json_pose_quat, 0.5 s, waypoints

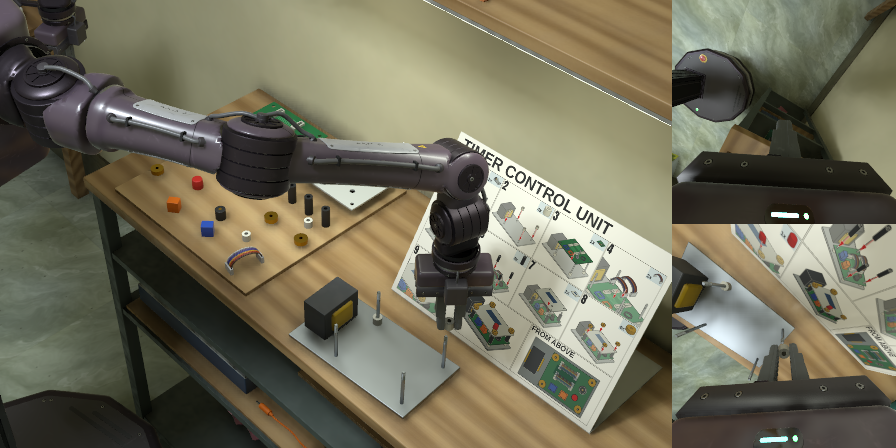R 357 -699 118, 0 0 -100, 62 -79 0, 15. L 454 250 137, 0 -1 -100, 96 29 0, 0. Base. Camera -636 -1239 1307, 59 45 -66, 61 -80 0
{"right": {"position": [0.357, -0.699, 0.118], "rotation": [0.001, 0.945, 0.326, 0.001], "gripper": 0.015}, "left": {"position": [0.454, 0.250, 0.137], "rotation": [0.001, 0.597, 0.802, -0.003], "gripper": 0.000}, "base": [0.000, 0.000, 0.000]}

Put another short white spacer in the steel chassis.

{"right": {"position": [0.356, -0.697, 0.078], "rotation": [0.000, 0.945, 0.326, -0.001], "gripper": 0.000}}
